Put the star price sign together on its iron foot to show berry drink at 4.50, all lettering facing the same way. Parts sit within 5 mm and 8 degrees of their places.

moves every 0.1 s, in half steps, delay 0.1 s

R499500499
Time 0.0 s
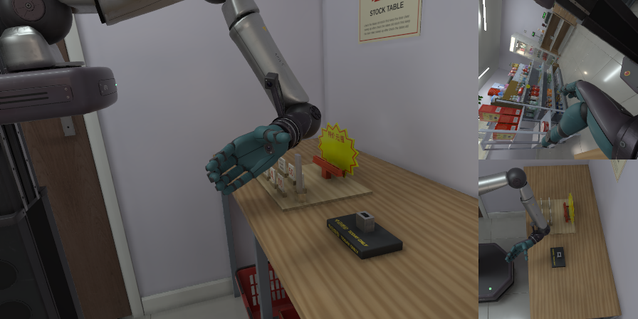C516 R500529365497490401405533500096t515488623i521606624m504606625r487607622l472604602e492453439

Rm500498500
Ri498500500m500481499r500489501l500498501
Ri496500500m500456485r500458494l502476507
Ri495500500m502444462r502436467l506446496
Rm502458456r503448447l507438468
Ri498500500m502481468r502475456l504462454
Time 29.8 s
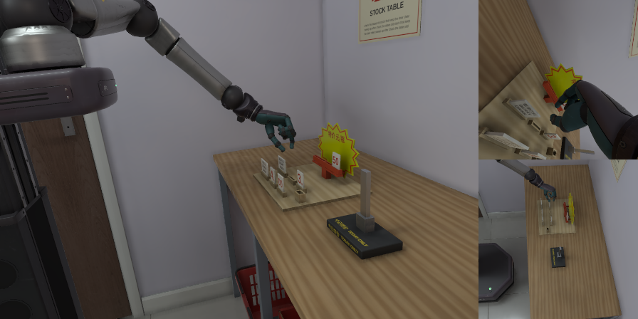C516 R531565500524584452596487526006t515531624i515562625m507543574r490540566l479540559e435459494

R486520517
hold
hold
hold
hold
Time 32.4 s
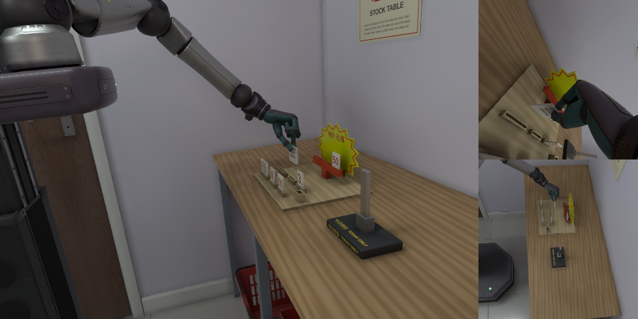C516 R540565501521585451597488522000t515537625i517551625m507544564r490541558l479541552e443460491

R602478481
R580488492
R549492498r500501499
hold
hold
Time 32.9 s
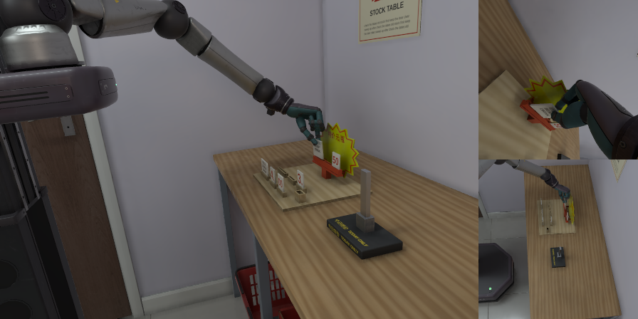C516 R557562498522585452597485519000t515537625i517551625m507545563r490542557l478542551e457464484

R501498499
hold
hold
hold
R499500499501500501500
R500502500500502503500
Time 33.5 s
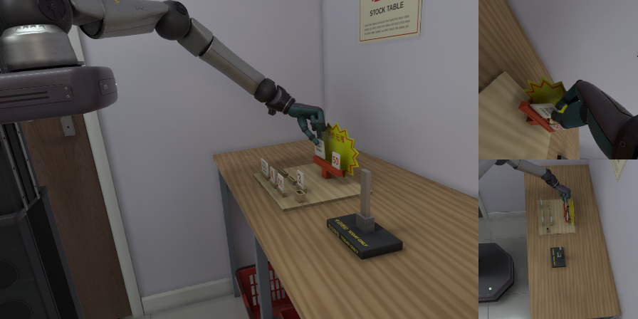C516 R558562498522585452597485519000t515537625i517551625m507545563r490542556l478542551e457465484

R500506500
R500508500
R499510499
R499510499501500499500
R500510497503500491500
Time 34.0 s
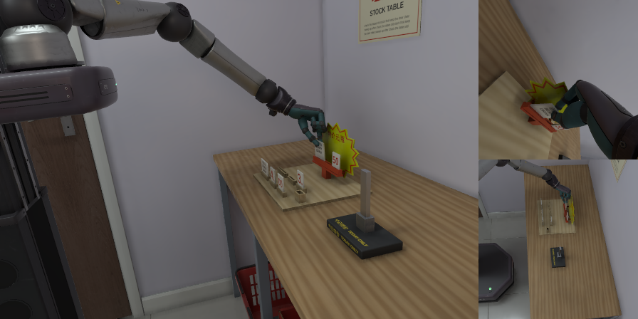C516 R558563499521585451597486518000t515537625i517551625m507545563r490542556l478542551e459466483

R501510499504500487500
R501510499504500487500
R501510499t503513496i501495498r500501499
R500510497
R500510497500498497500
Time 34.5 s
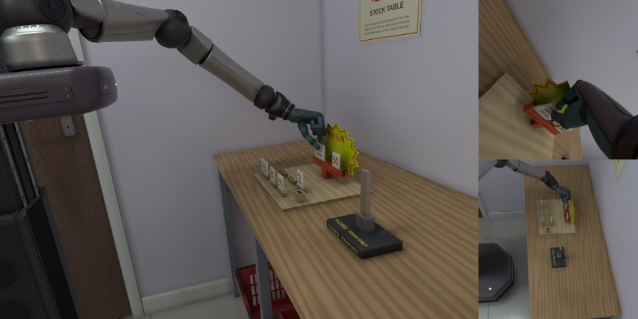C516 R558566499526584453596480518000t514537625i517551625m507545563r490542556l478542551e457470484

hold
hold
hold
hold
R493500496500494489500t502507498i500498499
R490502496501490479500t500499500i500501500
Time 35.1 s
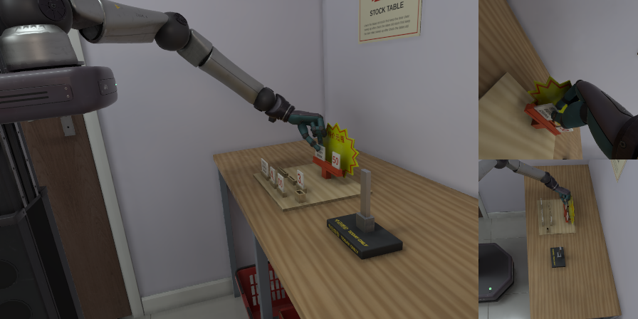C516 R558567499527584453596479518000t514537625i517551625m507545563r490543556l478542551e456472484

R486502495502486475500t500498500i500502501
R489500495502486477500t500496500i499504501
R493498496501490484500t501492500i498514501m500499503r500499502l500499501
Rt501491499i497518500m500499506r500497503l500498504
Rt501497500i499511500m500500507r500498506l500499503
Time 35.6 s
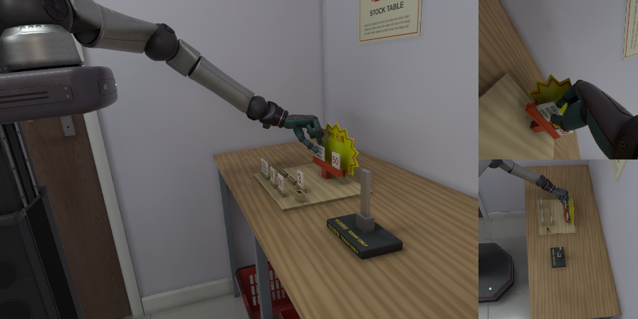C516 R557567499541580456591467525003t514532625i516555626m507544563r490542556l478541551e446477489

Rt500503499i500501499m500500506r500499504l501499505
R497498497501500499500t500505500m500500505
Rm500499504r500500502l501499504
Rm499500502r500500502
Ri500499500m499500502r500500502l500500502
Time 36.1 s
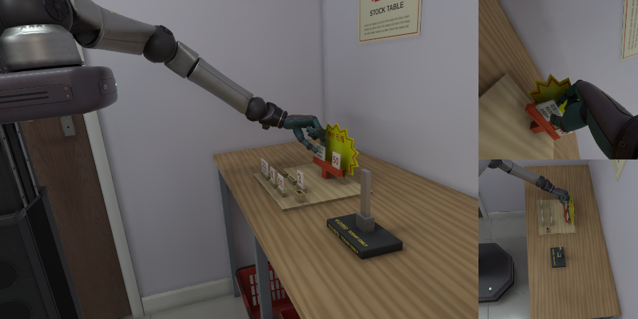C516 R557567499543579457590466526007t515531624i515563626m507543573r490540562l479539557e445478489

R500494497r500500502
R497478497m500500501r500500502
R489460495r500500502
R463450484
R430454469499500501500
R402468455499500507500e407448533
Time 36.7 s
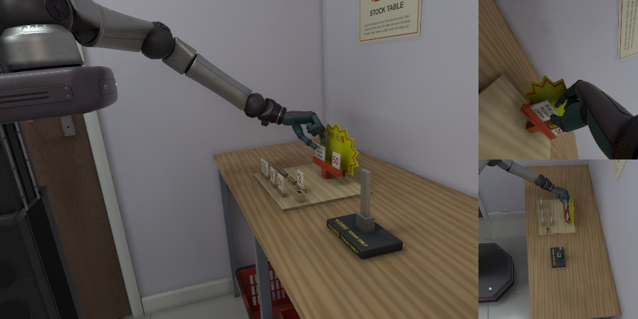C516 R556563498543579457590465526006t515532625i516562626m506543574r490540566l479539559e442475491

R383484445499502513500
R375500440498502523500
R375514440496504530500
R380528443496504533500
R392542448498504531500
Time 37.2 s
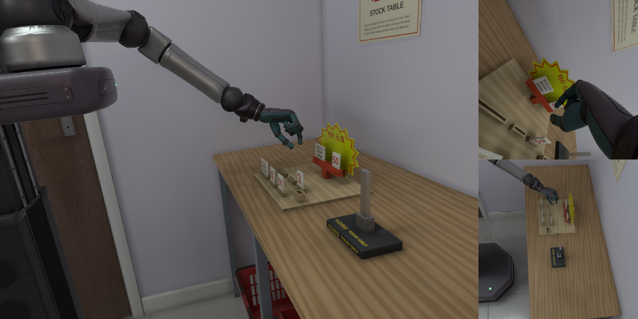C516 R535560489535583456593474526006t515532625i516562626m506543574r490540566l479539559e425464496

R416548460498502525500
R442546471499502518500
R466532484
hold
R491506494500500503500
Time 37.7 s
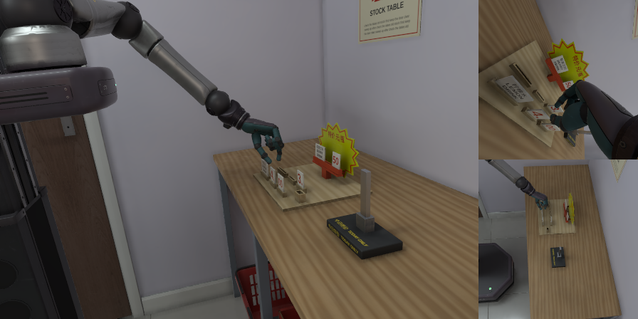C516 R519568482521586454596489524006t515532625i516562626m506543574r490540566l479539559e422460496

hold
hold
hold
R500512497
R500526497t500506500i500495500
R500536497
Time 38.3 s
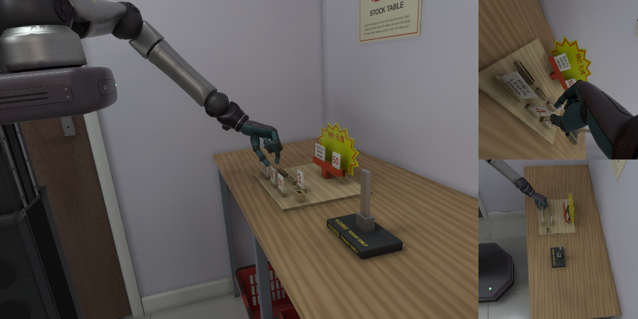C516 R518570481520587454597491524006t515532625i516562626m506543574r490540566l479539559e422460496

R497536497i501494500
R499526499t500505500i501494500
Rt500505500i501494500
R499506499t500505500
Rt501503498i501495498
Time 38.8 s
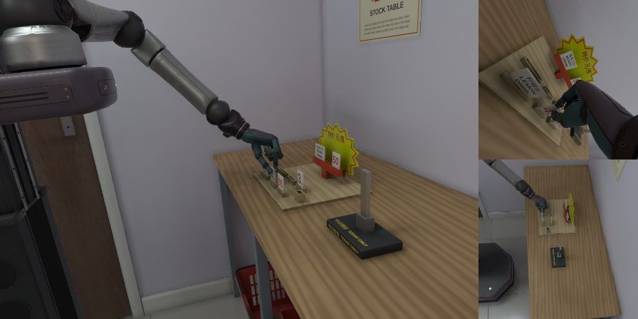C516 R518576481520587454597491524000t515539625i516555626m506543574r490540566l479539559e423466496

Rt501507497i501491496m500500497r500500498l500500498
Rt502511496i502489496r500500497
Rt502513496i501492497m500500497l501500497
Rt502512496m500500497r500500497
R497498497i501494497m500500497r500500497l501501498
R499484499i501494497m500500497l500500498
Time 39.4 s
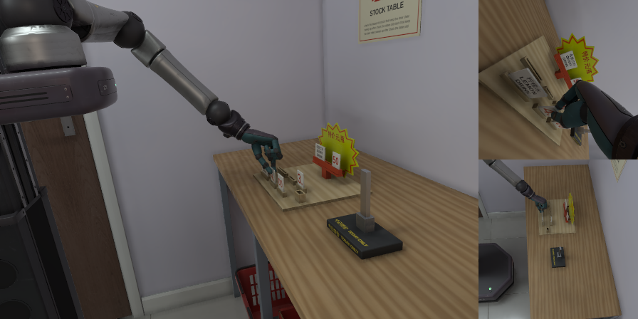C516 R518576481520587454597491524000t515537625i517551625m506543571r490540563l479539557e423466496

R503466497i501494497m500500497r500500497l500500498
R523450500
R547442501500502497500i501494497m500500497r500501497l500501498e547446489
R583448503501504496500
R613456504501506493500i501494497m500500497l500501498
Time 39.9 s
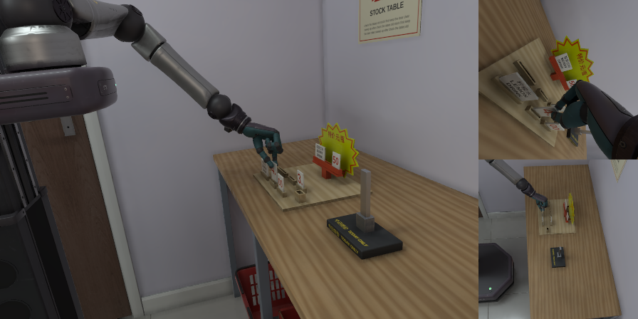C516 R520570481520587454597491524000t515537625i517551625m506543566r490540559l479540554e425461496

R634464505501506493500m500501498r499501498l500501498
R643468505501506493500
R639472506503506494500
R627478506503506494500m500501499r500502499
R606484508
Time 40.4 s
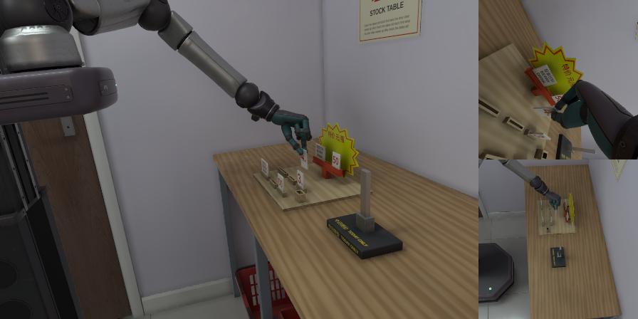C516 R545563483521586454597487520000t515537625i517551625m506544563r490541556l478542551e447457489

R581492509
R550496506
hold
hold
hold
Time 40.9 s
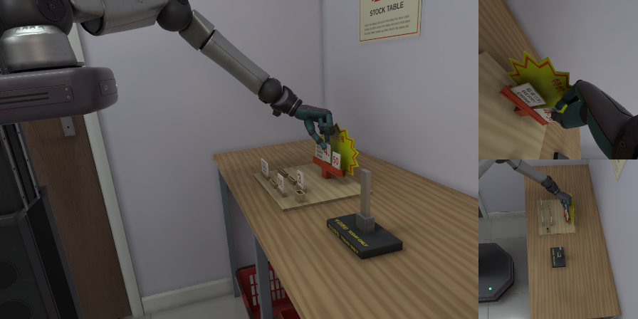C516 R560562484522586454597485518000t515537625i517551625m506545562r490543556l478542551e460460482

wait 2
Rt503513496i501495498
R500500500500502500500
R500504500
R499508499
R497510497
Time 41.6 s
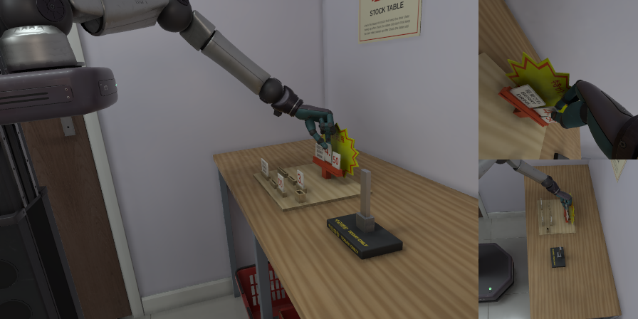C516 R561562485522586454597485518000t515537625i517551625m506545562r490543556l478542551e460460482

R497510497
R500510497501500493500
R503510500504500487500
R503510500504500487500
R501510499
